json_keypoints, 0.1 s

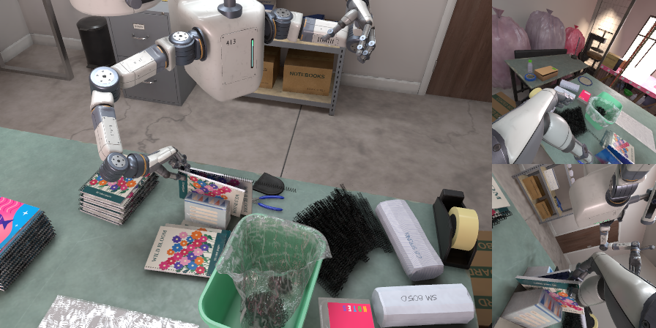R 347 -330 160, 29 58 -76, -63 72 31, 1, tips 14 38 124, 22 53 124, 5 55 125, -10 43 56, -22 42 51. L 433 127 483, 13 -79 -60, -98 -18 3, 96, tips 15 12 123, 21 -106 124, 4 -106 125, -13 -107 122, -28 -104 102. Camera 1192 -614 977, -64 38 -66, 50 86 0
{"right": {"points": [311.6, -399.6, 250.7, 353.7, -337.5, 156.5, 340.3, -322.2, 163.0], "thumb": [14.1, 38.0, 124.0], "index": [22.5, 53.5, 124.4], "middle": [5.4, 55.2, 124.9], "ring": [-10.1, 43.3, 55.8], "little": [-21.8, 41.7, 51.1]}, "left": {"points": [417.9, 221.5, 554.6, 376.2, 116.0, 484.7, 490.1, 137.3, 480.8], "thumb": [15.0, 12.0, 123.1], "index": [21.1, -105.6, 124.2], "middle": [4.0, -106.2, 125.3], "ring": [-12.6, -106.9, 121.5], "little": [-28.2, -104.4, 102.2]}}

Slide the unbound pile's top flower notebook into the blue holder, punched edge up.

{"right": {"points": [301.3, -410.3, 236.5, 343.5, -345.8, 143.9, 330.9, -331.6, 150.3], "thumb": [16.7, 56.2, 117.0], "index": [20.9, 43.6, 120.4], "middle": [5.2, 47.2, 121.2], "ring": [-10.2, 43.5, 55.5], "little": [-21.4, 41.7, 51.1]}, "left": {"points": [417.9, 221.5, 554.6, 376.1, 116.0, 484.6, 490.1, 137.2, 480.8]}}
